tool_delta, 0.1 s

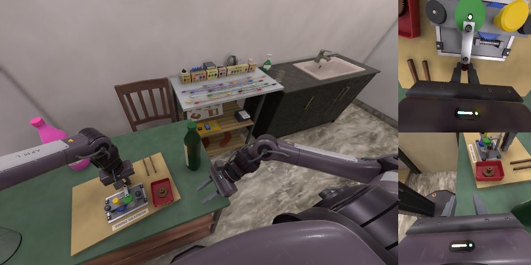R 14 571 216, -70 64 -30, -39 0 92, 40. L -315 636 289, 0 100 1, -88 0 -48, 14. Base. Camera 662, 0 73 68, 100 0 0

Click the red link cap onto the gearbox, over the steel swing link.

R500500500 L501500483500500500493 B500500500
